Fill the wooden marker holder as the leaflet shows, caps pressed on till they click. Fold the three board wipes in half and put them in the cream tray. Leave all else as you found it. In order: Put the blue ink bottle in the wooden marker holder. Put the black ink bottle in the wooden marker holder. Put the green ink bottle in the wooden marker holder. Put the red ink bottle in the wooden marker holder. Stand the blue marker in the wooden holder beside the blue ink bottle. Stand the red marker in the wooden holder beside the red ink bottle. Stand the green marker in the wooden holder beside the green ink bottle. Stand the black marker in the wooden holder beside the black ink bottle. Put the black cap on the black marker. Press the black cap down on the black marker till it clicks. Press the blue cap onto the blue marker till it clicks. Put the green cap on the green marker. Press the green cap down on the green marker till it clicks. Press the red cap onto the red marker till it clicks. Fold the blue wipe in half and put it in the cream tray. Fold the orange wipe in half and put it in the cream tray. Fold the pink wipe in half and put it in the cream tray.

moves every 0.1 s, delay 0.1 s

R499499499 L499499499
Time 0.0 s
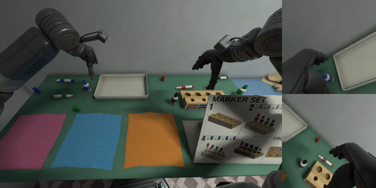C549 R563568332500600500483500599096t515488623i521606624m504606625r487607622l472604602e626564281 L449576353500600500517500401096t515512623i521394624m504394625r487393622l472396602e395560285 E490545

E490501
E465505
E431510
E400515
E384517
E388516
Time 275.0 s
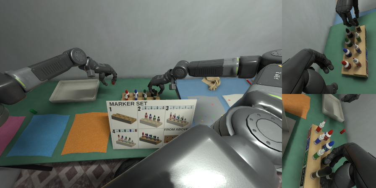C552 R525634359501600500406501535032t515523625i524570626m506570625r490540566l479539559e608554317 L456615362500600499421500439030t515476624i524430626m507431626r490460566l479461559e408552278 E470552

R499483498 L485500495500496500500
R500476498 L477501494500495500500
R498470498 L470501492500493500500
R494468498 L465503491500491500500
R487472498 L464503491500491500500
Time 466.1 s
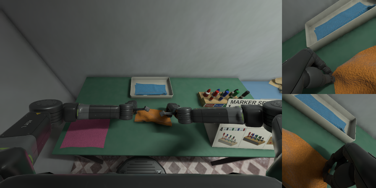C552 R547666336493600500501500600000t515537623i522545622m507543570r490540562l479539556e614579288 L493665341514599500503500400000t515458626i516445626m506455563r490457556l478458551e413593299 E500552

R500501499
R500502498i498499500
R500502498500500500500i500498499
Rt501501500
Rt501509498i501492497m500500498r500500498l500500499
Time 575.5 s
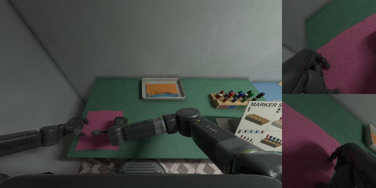C552 R467666313491600499496500600035t515512624i515582626m507543574r490540566l478539559e551606297 L415667313514599500499500400036t515489624i515419625m507457574r490460566l478461560e366565250 E500552

Rt500504500 Li500505500
Ri500500499 Lt499500500
Li500505500
Rt500505500 L501501499i500505500
Ri500500501 Li500505500
Rt500503500i500496501 L501502499i500505500
Rt501511499i501488500m500500498r500501498l501500498 Li500506500
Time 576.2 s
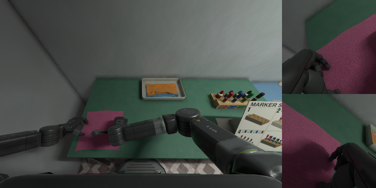C552 R467666313491600499495501600034t515514625i515583625m507543574r490540566l478539559e551606297 L415666314514599500499500400036t515490624i515422626m507457574r490460566l478461560e366565250 E500552

Rt501518497i502481498m500500497r500500497
Rt501521496i502478496m500500497l501500497 Li500507500
Rt501518496i502479496m500500497r500500497 Lt500494500i501506499
Rt501513497i502483496m500500497r500500497l500500498 Lt501486499i502514497m500500498r500500498l501499498
Rt501509498i501489498m500500497r500500497l500500498 Lt501478497i502521495m500500497r500500497
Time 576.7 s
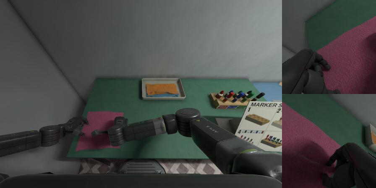C552 R467667313492600499496501600002t516535621i517562622m507543570r490540563l479539556e551606297 L415666314514599500499501400035t515490624i515424626m507457574r490460566l478461560e366565250 E500552

R501501499t501507499i501492499m500500497r500500497l500500498 L501501499t501477497i502520495m500500497l501500497
R501502500t500507499i500493499m500500497r500500497l500501498 Lt501478497i501513497m500500497r500500497l501500497
R501503501t500508499i501492498m500500497l500501498 L501500502t501484497i501509498m500500497r500500497
R501500501t500509497i501491497m500500497r500501498l500501498 Lt499506503i498491505m500500504r500500503l500500503
Rt501511497i502490497m500501498l500501498 Lt498505503i498491505
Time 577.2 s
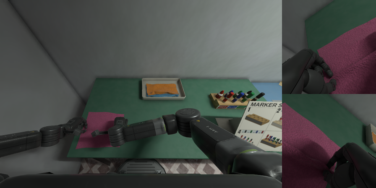C552 R467667313491600499495501600000t516540621i517555622m507543565r491540559l479540553e551607297 L415667313514599500499500400000t517464621i517449621m507457569r490460561l479460556e366565250 E500552

Rm500501498r499501498 Lt499503503i499493504
Ri502489496r499501499 Lt499498501i500501501
Rt501512496i502488496m500501499l500501499 Lt499496501i500503501
Rr500502499 Lt499495500i500504500
Lt499495500i500506500
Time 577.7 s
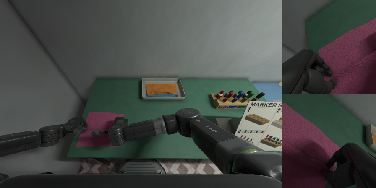C552 R467667313492600499496501600000t517540622i518555623m507544563r490541557l478542551e551607297 L415666313514599500499500400002t516467625i516442626m507457574r490460566l479461560e366565250 E500552

Rt500513495i501487495 Lt500493499i501507499
Lt500498499i501506499
Rt500514495 Li501506498
hold
hold
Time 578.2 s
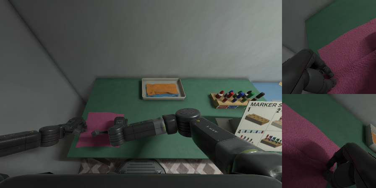C552 R467667313491600499495501600000t516540622i517555624m507545563r490543556l478542551e551606297 L415666313514599500499500400000t516466625i517450625m507457574r490460566l479461560e366565250 E500552

Ri502486495 Lt499499500i500502500
Ri502486494
Rt501515494
Lt499495499
Lt500487496i501509496m500500498r500500499l500500498
Lt501480493i503516493m500500497r500500497
Lt502477491i504519491l501500497
Lt502478492m500500497r500500497
